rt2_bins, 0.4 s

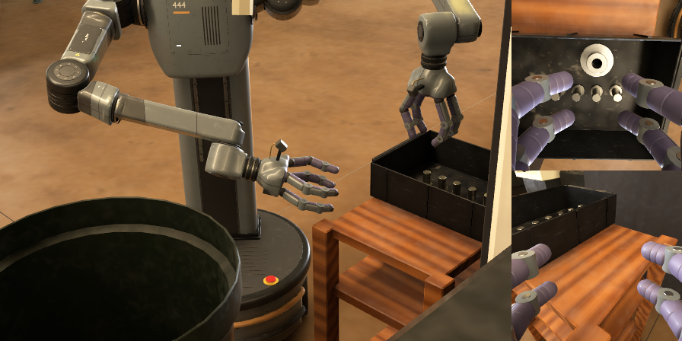R 550 332 114, 9 96 -26, 100 -9 0, 91, tips 22 -55 176, 22 55 176, -22 54 176, -22 -54 176. L 449 583 202, 0 0 -100, -71 -71 0, 48, tips 22 34 176, 22 -34 176, -22 -33 176, -22 33 176. Camera 2280 238 1093, -88 -4 -47, -2 100 -5

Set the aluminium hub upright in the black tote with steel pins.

1 128 128 128 128 128 128 103 128 128 128 128 128 128 128 128 128 128 128 128 128 128 128 128 128 128 174 128 128 128 128 128 128 128 128 128 128 128 128
